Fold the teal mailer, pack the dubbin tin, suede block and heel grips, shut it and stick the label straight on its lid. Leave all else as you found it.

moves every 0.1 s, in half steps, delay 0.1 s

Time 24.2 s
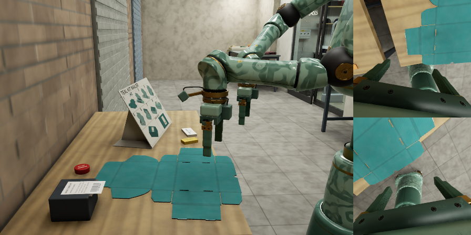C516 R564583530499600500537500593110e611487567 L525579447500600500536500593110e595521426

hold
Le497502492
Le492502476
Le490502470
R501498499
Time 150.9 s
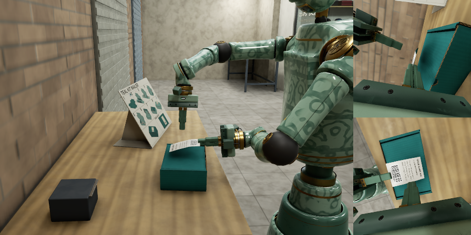C516 R505592521496598480400497507000e549525590 L518602514400507506507600498000e569578441

R505526443 L507524501
R502506480
L501500501499500499500
hold
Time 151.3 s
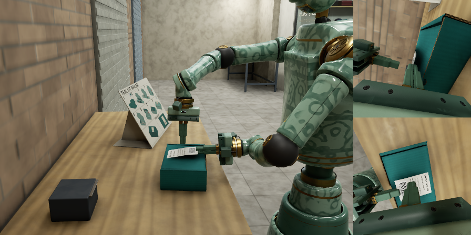C516 R506598508496599486400497507000e550528573 L518608514401508507508600499000e570579443

R500502503
R500520520
R499540535
R499546530 L503500500
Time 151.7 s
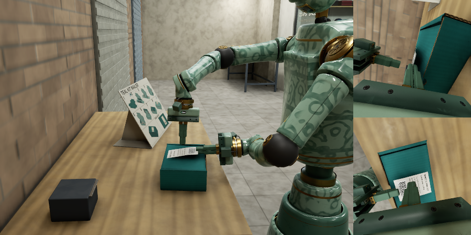C516 R506601510496599486400497507000e549529575 L518608514401508506508600498000e570579443

R499544516
R501530504 L504498499
R503516500
R501508501
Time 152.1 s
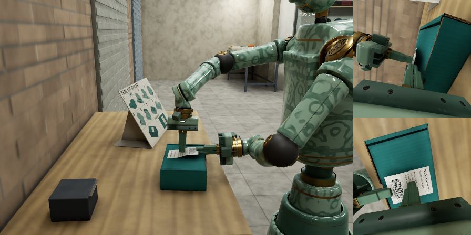C516 R505610514496599486400497507000e550535577 L518608514401508506508600498000e571579442

hold
hold
hold
R500506500
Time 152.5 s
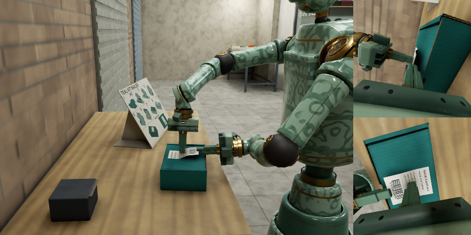C516 R505610514496599486400497507000e550535577 L519608514401509506509600498000e571579442

R500508500
hold
R500508500
hold
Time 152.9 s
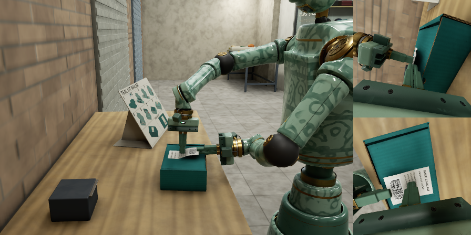C516 R505610514496599486400497507000e550535577 L519608514401509506509600498000e571579442

hold
L499494501500500503512
R500508500 L499492501
R500510500 L500494500
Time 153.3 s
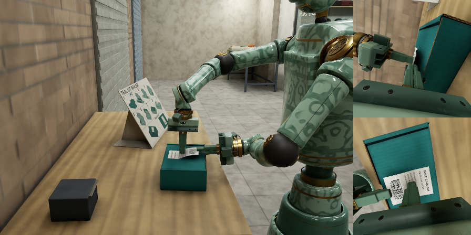C516 R505610514496599486400497507000e550535576 L519608514401509506509600498004e571579443

hold
R501502501
R500506500
R500506500
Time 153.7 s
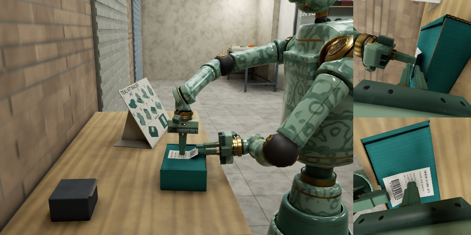C516 R505612514496599486400497507000e550536576 L518607514401508506508600498012e571579442

R500508500
L500500500
R500510500
hold
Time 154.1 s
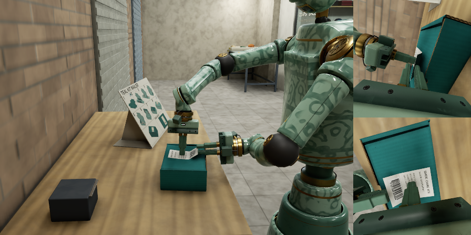C516 R505612514496599486400497507000e551536576 L519607514401508506508600498012e571579442

hold
L497500500
hold
hold
hold
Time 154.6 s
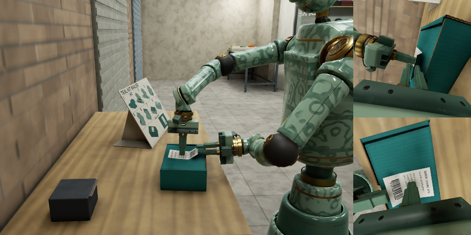C516 R505612514496599486400497507000e551536576 L518607514401508506508600498012e571579442

L520498500e504502499
R500508500 L542496496e515510495
R500496500 L557492496e525516491
R494486500500500500512 L561484495500500500507e528518488
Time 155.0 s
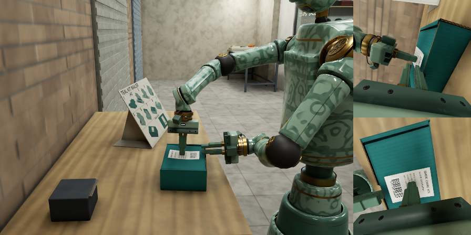C516 R505612514496599486400497507000e551536576 L525607513401508506508600498012e572580442

R468484502 L546476481e521506476
R445494502 L526470464501500501506
R458512501 L518468456
R486522500 L516470454500500500507
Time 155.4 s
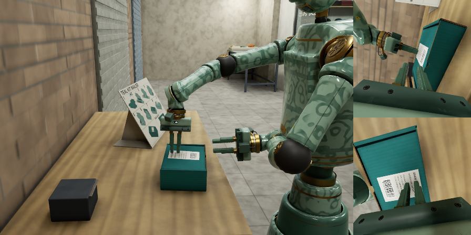C516 R497611515497599486400498507012e552538568 L534600507401508507508600498026e577580434

R499514501 L516468457
R501508501 L516468460499498501507
R501496501 L515470459
R504486501 L513472460e505480463
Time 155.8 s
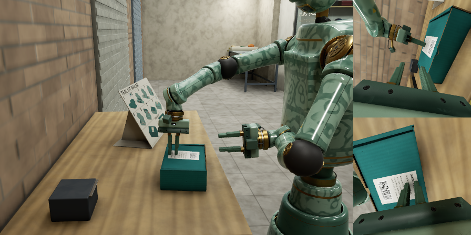C516 R497612515496599486400497507012e552538568 L537594498401509506508600498040e579578426

R532482498 L509482476501500501500
R564490495 L504492493
R578502497e493480554
R574510499e495484540 L500500500
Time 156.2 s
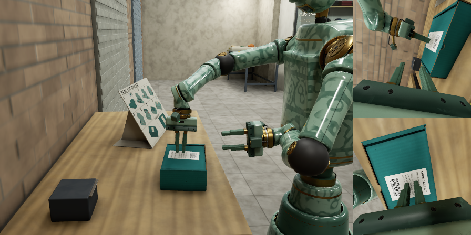C516 R506610514495599486400496507012e550536576 L539591494401508507508600498040e579575421

R548518499
R517522500
R503514500
R500508500
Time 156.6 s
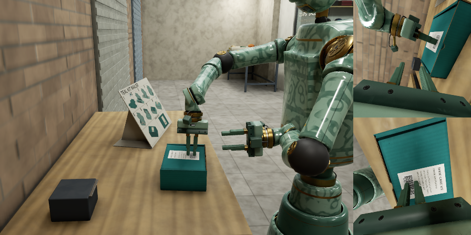C516 R514612514495599486400496508012e550534581 L539591494401508506508600498040e580575421

R500494500
R500476500499500499507
R503446506
R507428515500500500506
